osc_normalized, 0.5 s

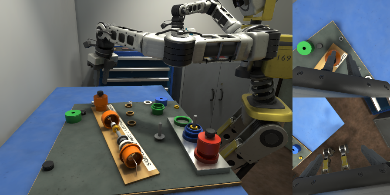R 391 -157 1045, 0 0 -100, 0 -100 0, 110. L 622 281 949, 24 -10 -96, -38 -92 0, 31. Base. Camera 218 941 1170, 28 -89 -35, -95 -30 3

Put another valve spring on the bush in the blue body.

[0.000, 0.000, 0.000, 0.000, 0.000, 0.000, -1.00, 0.289, -0.092, -0.417, -0.015, -0.046, -0.001, 0.43, 0.000, 0.000, 0.000]
